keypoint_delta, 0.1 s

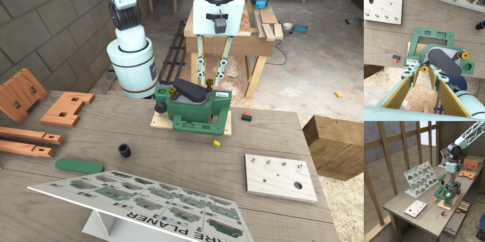R 85 374 502, 0 100 0, -98 0 17, 33. Camera 582, -3 77 64, 100 4 0

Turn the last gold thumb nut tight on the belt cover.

R500500500500500520500500480
